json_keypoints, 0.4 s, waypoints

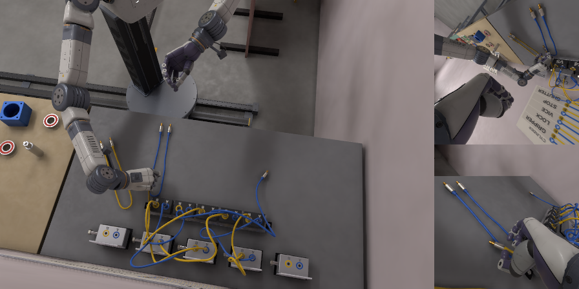R 579 -494 26, -5 8 -100, 59 81 3, 12, tips 17 28 107, 17 66 108, 6 43 75, -10 40 66, -21 39 59. L 539 -250 332, 54 -84 4, 72 48 50, 0, tips 14 -46 122, 22 -51 126, 4 -49 125, -13 -51 122, -28 -53 109. Base. Camera 1007 -571 1184, -26 28 -92, 75 67 -1
{"right": {"points": [585.5, -503.8, 145.7, 569.8, -506.9, 25.7, 588.3, -481.3, 26.8], "thumb": [17.1, 28.2, 106.6], "index": [17.4, 66.0, 107.7], "middle": [6.5, 43.4, 74.6], "ring": [-9.8, 40.1, 66.2], "little": [-21.1, 38.6, 59.3]}, "left": {"points": [474.7, -148.4, 327.6, 546.1, -244.8, 336.9, 531.7, -254.4, 326.8], "thumb": [14.2, -46.5, 122.2], "index": [22.1, -50.9, 125.8], "middle": [3.7, -48.7, 124.5], "ring": [-12.5, -51.0, 121.9], "little": [-27.6, -53.1, 109.2]}, "base": [0.0, 0.0, 0.000]}

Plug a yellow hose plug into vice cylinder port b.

{"right": {"points": [584.4, -500.0, 118.2, 569.5, -503.6, -1.9, 587.9, -478.5, -0.9], "thumb": [17.1, 28.1, 106.6], "index": [17.4, 66.2, 107.6], "middle": [6.5, 44.1, 74.2], "ring": [-10.6, 40.3, 65.8], "little": [-20.7, 38.6, 59.2]}, "left": {"points": [474.9, -148.5, 327.6, 546.5, -244.8, 337.0, 531.7, -254.6, 326.6], "thumb": [18.7, -67.9, 111.5], "index": [19.3, -34.7, 118.6], "middle": [4.9, -43.6, 121.8], "ring": [-12.5, -51.9, 121.9], "little": [-27.5, -53.1, 109.2]}, "base": [0.1, 0.0, 0.000]}
